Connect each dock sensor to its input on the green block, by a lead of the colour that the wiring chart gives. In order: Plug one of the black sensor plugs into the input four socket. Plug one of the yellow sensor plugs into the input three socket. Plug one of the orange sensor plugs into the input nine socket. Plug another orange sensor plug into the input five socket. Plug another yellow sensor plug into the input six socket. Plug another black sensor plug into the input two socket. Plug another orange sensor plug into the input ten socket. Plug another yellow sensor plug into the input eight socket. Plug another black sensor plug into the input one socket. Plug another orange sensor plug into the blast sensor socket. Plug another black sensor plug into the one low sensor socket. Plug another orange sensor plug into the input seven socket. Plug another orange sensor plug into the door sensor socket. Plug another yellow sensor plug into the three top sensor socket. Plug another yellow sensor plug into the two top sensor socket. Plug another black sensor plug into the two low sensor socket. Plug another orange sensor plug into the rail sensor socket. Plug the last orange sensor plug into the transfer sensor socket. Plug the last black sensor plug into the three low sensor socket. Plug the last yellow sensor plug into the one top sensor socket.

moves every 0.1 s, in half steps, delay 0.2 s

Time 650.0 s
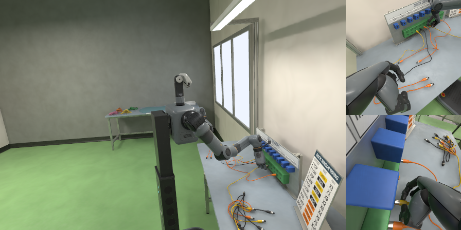C512 R655697623537587532470543415000t515533608i525555610m506545563r486543556e570644583 L567662746464590474407467515012t517474607i526434609m506456575r487459567e476618742

hold
hold
hold
hold
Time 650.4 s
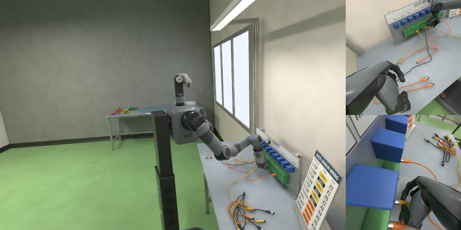C512 R655697623537587532470543415000t515533608i525555610m506545563r486543556e570644583 L567662746464590474407467515012t517474607i526434609m506456575r487459567e476618742

hold
hold
hold
hold
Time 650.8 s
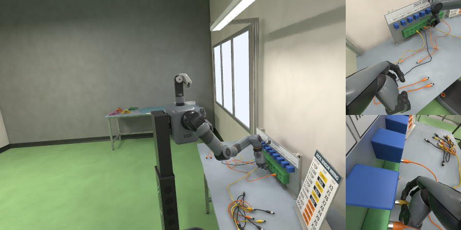C512 R655697623537587532470543415000t515533608i525555610m506545563r486543556e570644583 L567662746464590474407467515012t517474607i526434609m506456575r487459567e476618742

hold
hold
hold
hold
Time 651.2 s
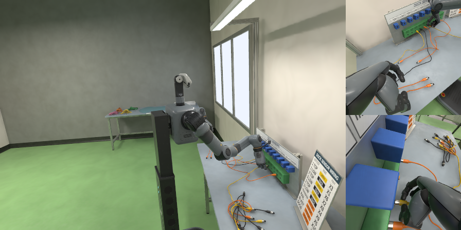C512 R655697623537587532470543415000t515533608i525555610m506545563r486543556e570644583 L567662746464590474407467515012t517474607i526434609m506456575r487459567e476618742

R504496501501500494500t505515493i499484489r500500501
R505492503501500488500t506522488i498479484
R507492504499500485500i498478483
R511492507499500485500t506523487
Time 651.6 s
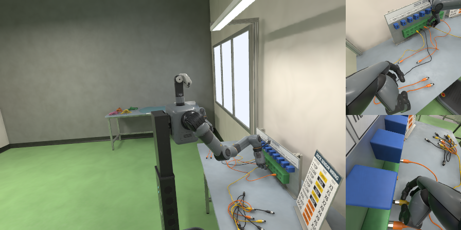C512 R656696623539586532471544415000t515534608i525555610m506545563r486543556e569645582 L567662746464590474407467515012t517474607i526434609m506456575r487459567e476618742

R517490508500500484500i498477482
R521490509500498484500
R520490511501498488500
R520488511 L501502502
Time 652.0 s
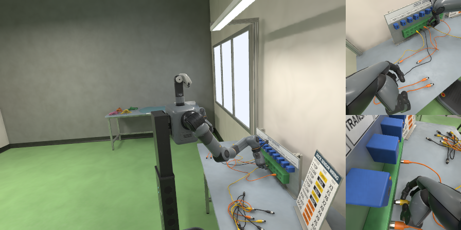C512 R657696623547582531475546415000t512536607i525556611m506545563r486543557e567646581 L567662745464590474407467516012t517474607i526434609m506456575r487459567e476618742

L501502502
hold
hold
hold
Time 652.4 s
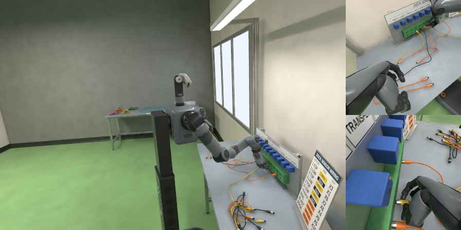C512 R658696623550581531476547415000t511537607i525557611m506545563r486543557e567646581 L567662745464590474407468516012t517474607i526434609m506456575r487459567e476618742

Rt509521487i498475480r500500499
hold
hold
R510490509
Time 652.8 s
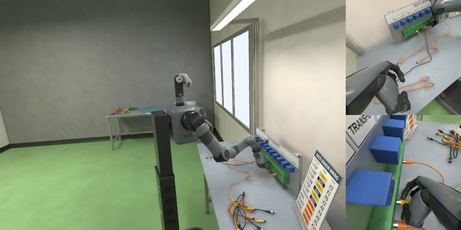C512 R658696623550581531476547415000t512537607i525557611m506545563r486543557e567646581 L567662745464590474407467515012t517474607i526434609m506456575r487459567e476618742

hold
hold
hold
hold
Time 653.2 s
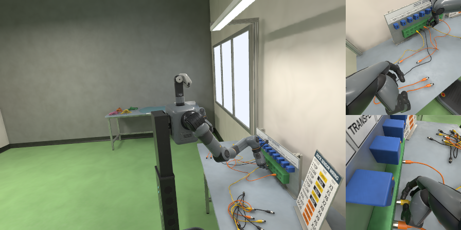C512 R658696623550581531476547415000t512537607i525557611m506545563r486543556e567646581 L567662745464590474407467515012t517474607i526434609m506456575r487459567e476618742

hold
hold
hold
hold
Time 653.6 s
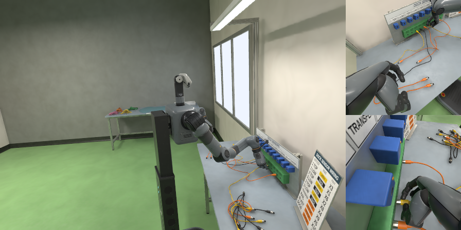C512 R658696623550581531476547415000t512537607i525557611m506545563r486543556e567646581 L567662745464590474407467515012t517474607i526434609m506456575r487459567e476618742

hold
hold
hold
hold
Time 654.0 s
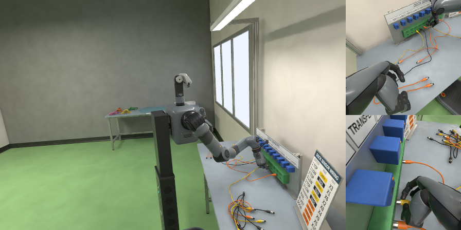C512 R658696623550581531476547415000t512537607i525557611m506545563r486543556e567646581 L567662745464590474407467515012t517474607i526434609m506456575r487459567e476618742

hold
hold
hold
hold
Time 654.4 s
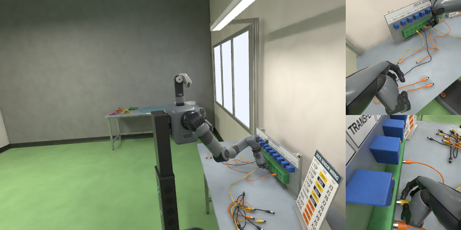C512 R658696623550581531476547415000t512537607i525557611m506545563r486543556e567646581 L567662745464590474407467515012t517474607i526434609m506456575r487459567e476618742

hold
hold
hold
hold
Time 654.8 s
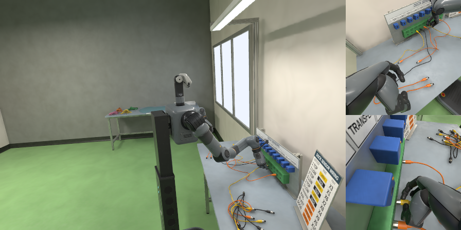C512 R658696623550581531476547415000t512537607i525557611m506545563r486543556e567646581 L567662745464590474407467515012t517474607i526434609m506456575r487459567e476618742

hold
hold
hold
hold
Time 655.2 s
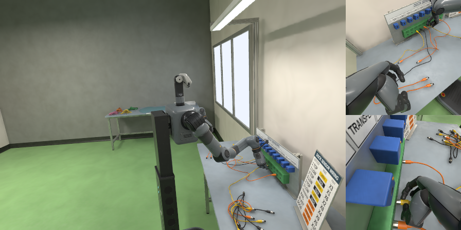C512 R658696623550581531476547415000t512537607i525557611m506545563r486543556e567646581 L567662745464590474407467515012t517474607i526434609m506456575r487459567e476618742

hold
hold
hold
hold
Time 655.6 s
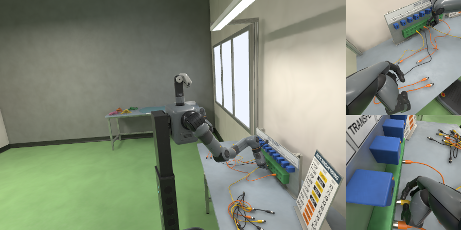C512 R658696623550581531476547415000t512537607i525557611m506545563r486543556e567646581 L567662745464590474407467515012t517474607i526434609m506456575r487459567e476618742

hold
hold
hold
hold
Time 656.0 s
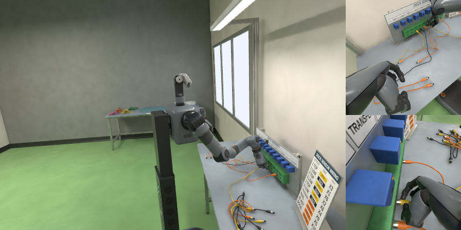C512 R658696623550581531476547415000t512537607i525557611m506545563r486543556e567646581 L567662745464590474407467515012t517474607i526434609m506456575r487459567e476618742

hold
hold
hold
hold
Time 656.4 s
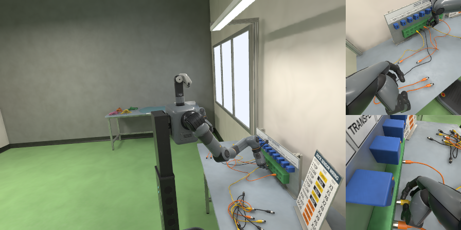C512 R658696623550581531476547415000t512537607i525557611m506545563r486543556e567646581 L567662745464590474407467515012t517474607i526434609m506456575r487459567e476618742

hold
hold
hold
hold
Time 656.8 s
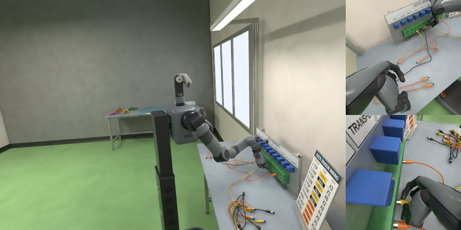C512 R658696623550581531476547415000t512537607i525557611m506545563r486543556e567646581 L567662745464590474407467515012t517474607i526434609m506456575r487459567e476618742

hold
hold
hold
hold
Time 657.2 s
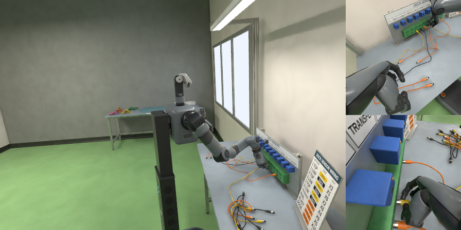C512 R658696623550581531476547415000t512537607i525557611m506545563r486543556e567646581 L567662745464590474407467515012t517474607i526434609m506456575r487459567e476618742

hold
hold
hold
hold
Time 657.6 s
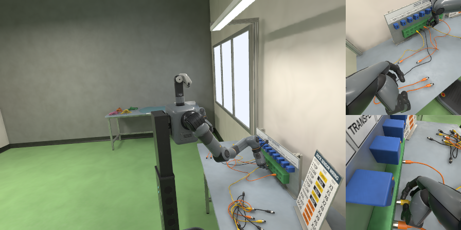C512 R658696623550581531476547415000t512537607i525557611m506545563r486543556e567646581 L567662745464590474407467515012t517474607i526434609m506456575r487459567e476618742

hold
hold
hold
hold
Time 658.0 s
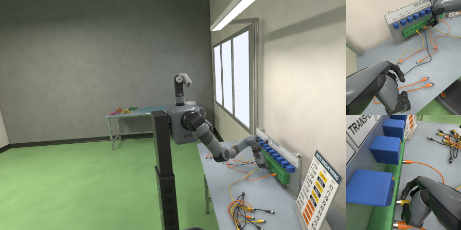C512 R658696623550581531476547415000t512537607i525557611m506545563r486543556e567646581 L567662745464590474407467515012t517474607i526434609m506456575r487459567e476618742

hold
hold
hold
hold
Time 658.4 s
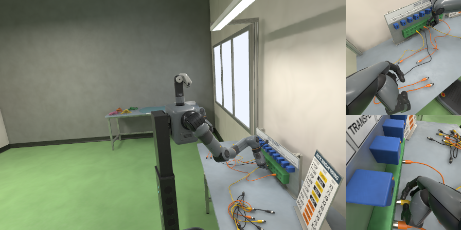C512 R658696623550581531476547415000t512537607i525557611m506545563r486543556e567646581 L567662745464590474407467515012t517474607i526434609m506456575r487459567e476618742

hold
hold
hold
hold
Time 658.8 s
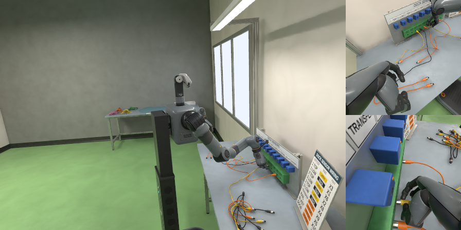C512 R658696623550581531476547415000t512537607i525557611m506545563r486543556e567646581 L567662745464590474407467515012t517474607i526434609m506456575r487459567e476618742

hold
hold
hold
hold
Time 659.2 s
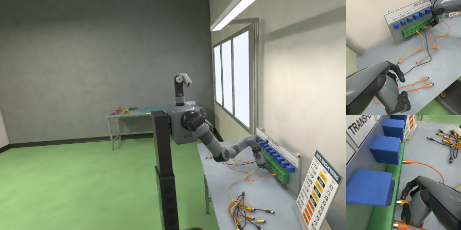C512 R658696623550581531476547415000t512537607i525557611m506545563r486543556e567646581 L567662745464590474407467515012t517474607i526434609m506456575r487459567e476618742

hold
hold
hold
hold
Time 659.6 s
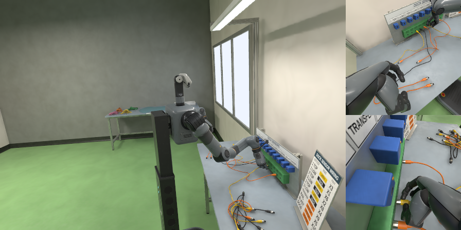C512 R658696623550581531476547415000t512537607i525557611m506545563r486543556e567646581 L567662745464590474407467515012t517474607i526434609m506456575r487459567e476618742

hold
hold
hold
hold
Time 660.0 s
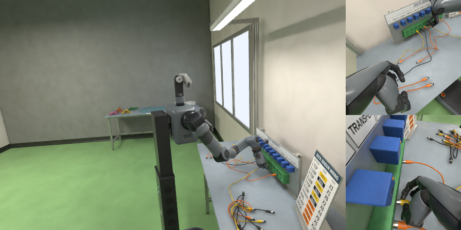C512 R658696623550581531476547415000t512537607i525557611m506545563r486543556e567646581 L567662745464590474407467515012t517474607i526434609m506456575r487459567e476618742

hold
hold
hold
hold
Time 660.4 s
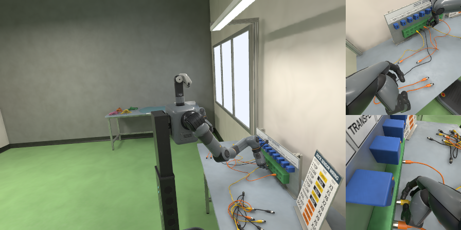C512 R658696623550581531476547415000t512537607i525557611m506545563r486543556e567646581 L567662745464590474407467515012t517474607i526434609m506456575r487459567e476618742

hold
hold
hold
hold
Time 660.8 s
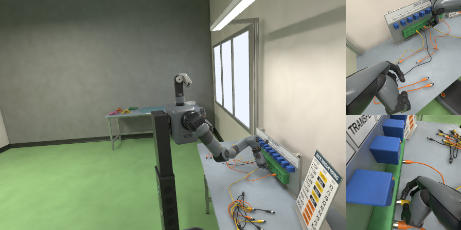C512 R658696623550581531476547415000t512537607i525557611m506545563r486543556e567646581 L567662745464590474407467515012t517474607i526434609m506456575r487459567e476618742

hold
hold
hold
hold
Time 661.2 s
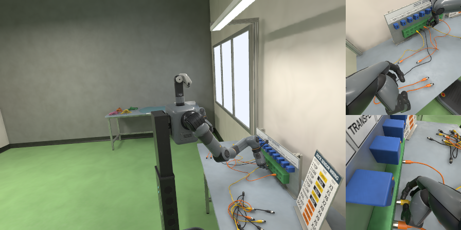C512 R658696623550581531476547415000t512537607i525557611m506545563r486543556e567646581 L567662745464590474407467515012t517474607i526434609m506456575r487459567e476618742

hold
hold
hold
hold
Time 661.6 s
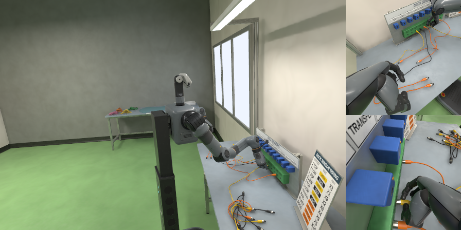C512 R658696623550581531476547415000t512537607i525557611m506545563r486543556e567646581 L567662745464590474407467515012t517474607i526434609m506456575r487459567e476618742

hold
hold
hold
hold
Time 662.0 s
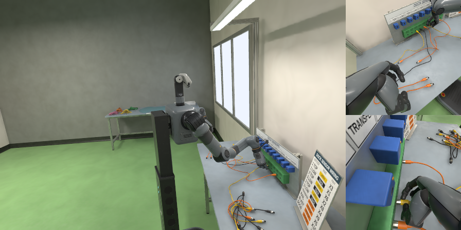C512 R658696623550581531476547415000t512537607i525557611m506545563r486543556e567646581 L567662745464590474407467515012t517474607i526434609m506456575r487459567e476618742

hold
hold
hold
hold
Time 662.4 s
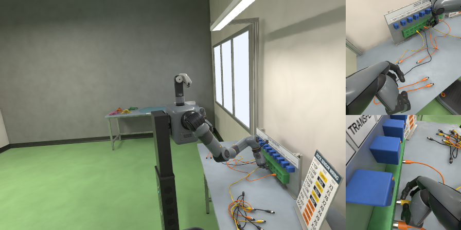C512 R658696623550581531476547415000t512537607i525557611m506545563r486543556e567646581 L567662745464590474407467515012t517474607i526434609m506456575r487459567e476618742

hold
hold
hold
R501496502t509520488i498476482e501502488 L513508478498516500500
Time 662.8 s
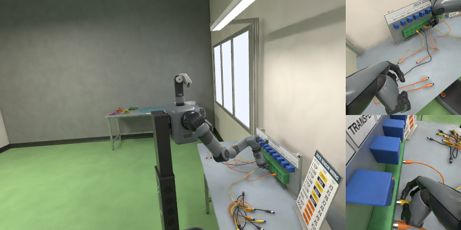C512 R658696623550581531476547415000t512537607i525557611m506545563r486543556e567646581 L567662745464590474407467515012t517474607i526434609m506456575r487459567e476618742

R494500499t508513493i499483487m500500503r500499503 L525514455498534500500
R494500499t505500499i500499495m500498507r500497506 L533516440499546498500
R492498498t503491500i501509497m500500507r500499506 L535518430497552497500
R482490496t504490500i501510498m500500506r500499506 L535520422497556497500
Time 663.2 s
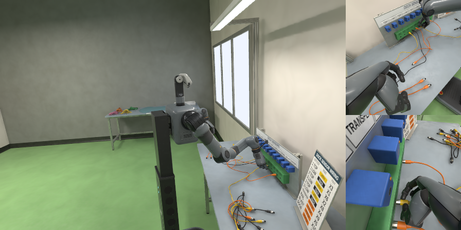C512 R658696623550580532477548415000t513536608i525557611m506544565r487542558e567647579 L570664739461590480411468531012t517474607i526434609m506456575r487459567e479619743

R473482494t503490501i501509500m500500505r500500507 L538522418496558499500
R462472495500496500500t501496500i500503500m500500504r500500504 L540522417496560499500
R455464498500490500500 L540522417494562499500
R449470498498476501500t500501500 L538522417494560501500
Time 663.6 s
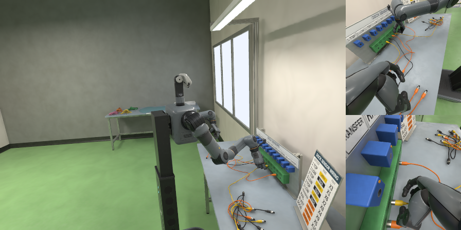C512 R654693622551580532478548415013t517526608i526567608m506543574r487540567e564649577 L578669723456590495432470567012t517474607i526434609m506456575r487459567e494621745

R444482495495462503500 L538522417496560501500
R441486478495448503500e461510423 L538522417496560499500
R445482454498440501500i500499501e460500400 L538520416496560501500
R456480434495436503500e460488390 L537520414498560501500
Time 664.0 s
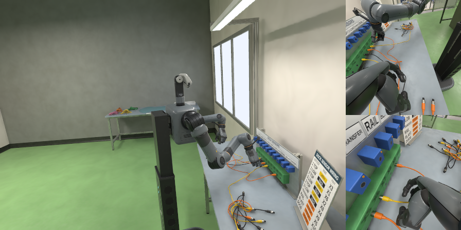C512 R642688622541582541497546411013t517526608i526567608m506544575r487541567e557652570 L587674705457590512470473592012t517474607i526434609m506456575r487459567e514627741

R470478419495434503500e465476387 L537522414498560501500e595494454
R481476413496434501500e469464388 L536522416498560501500e596484451
R487474415496434499500e471452395 L538522418497560503500e595476444
R489474415494434499500e472444401 L536522418497560503500e596468434
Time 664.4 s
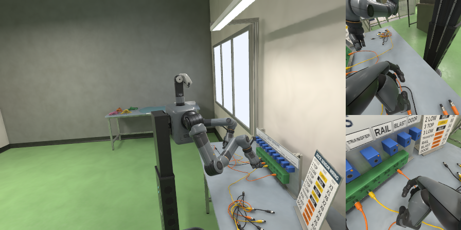C512 R632683607517584552538543418012t517526608i526566609m506544575r487541567e548650547 L595679688465589528515476596012t517474607i526434609m506456575r487459567e535628731

R491474416494434499500e476438410 L535522422497558503500e585468425
R493474414494436499500 L531520427498554501500e571480418
R493474414495436497500 L528518433500548502500e558480417
R491474414495434497500 L524514440500536502500e548476425
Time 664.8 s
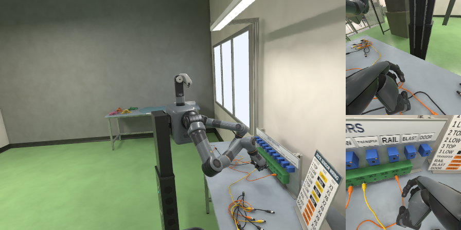C512 R629678588491586551573540445012t517526608i526566609m506544575r487541567e542639525 L603685671477589539556479580012t517474607i526434609m506456575r487459567e556622717

R493474416495434495500 L522512452500526500500e534482434
R495476417497436495500 L512506474
R493476416497436495500 L504502493
R492474420497434495500 L500500500498500500500
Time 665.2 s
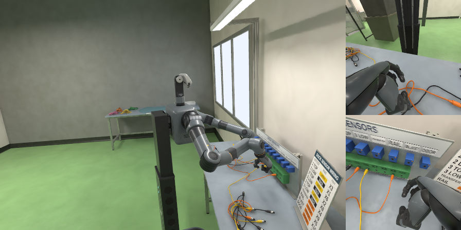C512 R627673569471588538592537485012t517526608i526566609m506544575r487541567e538623512 L609688659486589544575480564012t517474607i526434609m506456575r487459567e567618699

R492476422497434495500
R493478424497438495500
R492482428497446495500
R495482435499458496500
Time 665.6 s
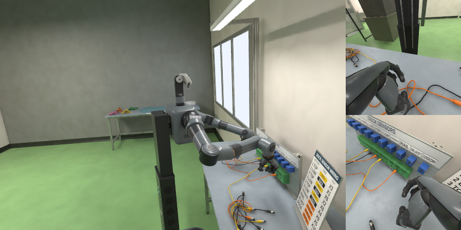C512 R625668551460590520590533529012t517526608i526566609m506544575r487541567e537612506 L609688659486589543575481564012t517474607i526434609m506456575r487459567e567618698

R494486447499470498500
R495492470498484500500
hold
L500500502
